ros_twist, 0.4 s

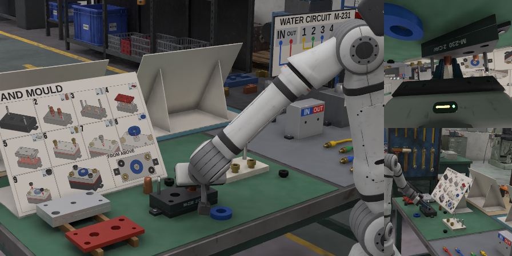R 457 192 54, 71 -42 -56, 51 86 1, 19. Base. Camera -574 1113 624, 71 -63 -30, -66 -75 1

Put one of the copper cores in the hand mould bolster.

twist: {linear: {x: -0.001, y: 0.000, z: -0.001}, angular: {x: -0.01, y: -0.01, z: 0.00}}
gripper: {position: 0.029}
cmd_vel: {linear: {x: 0.000, y: 0.000}, angular: {z: 0.000}}
